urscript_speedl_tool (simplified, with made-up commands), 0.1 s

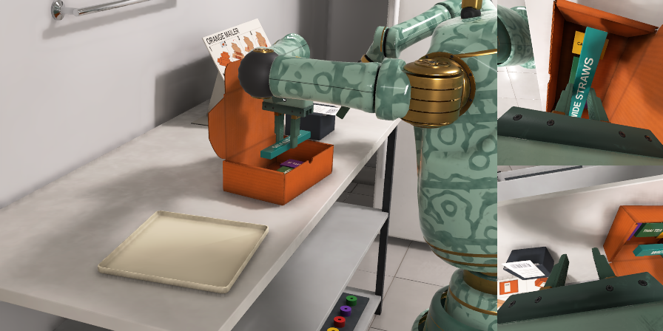R 251 502 1801, -46 88 14, -30 -1 -95, 45. L 95 526 1615, 0 100 1, -84 0 54, 27. Base. Camera 632, 0 34 94, 100 -1 0

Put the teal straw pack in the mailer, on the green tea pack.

right: speedl(in_tool([0.000, 0.000, 0.000, 0.00, 0.00, 0.00]), a=5)
right: rq_move(151)
left: speedl(in_tool([0.004, 0.008, 0.022, 0.00, 0.00, 0.00]), a=5)
left: rq_move(203)
set_base([0.000, 0.000, 0.00])
